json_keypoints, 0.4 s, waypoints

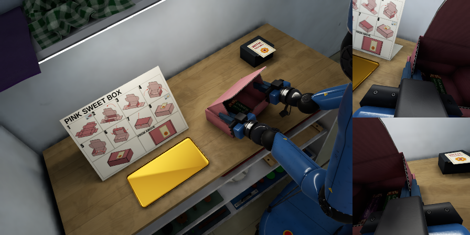R 482 -73 100, 98 -1 -21, -1 -100 -2, 6. L 481 134 101, 98 2 -21, 2 -100 2, 6. Base. Camera 29 567 927, 56 -28 -78, -65 -74 -19
{"right": {"points": [364.9, -72.3, 124.8, 482.5, -60.1, 100.1, 482.1, -86.4, 99.6]}, "left": {"points": [363.8, 132.5, 126.3, 481.4, 121.3, 101.2, 480.8, 147.6, 100.7]}, "base": [0.0, 0.0, 0.000]}

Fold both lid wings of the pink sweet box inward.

{"right": {"points": [363.3, -73.1, 120.8, 481.1, -64.0, 97.9, 480.9, -84.0, 97.6]}, "left": {"points": [362.6, 133.4, 122.9, 480.4, 124.5, 99.3, 480.1, 144.5, 99.0]}, "base": [-0.1, -0.1, 0.000]}
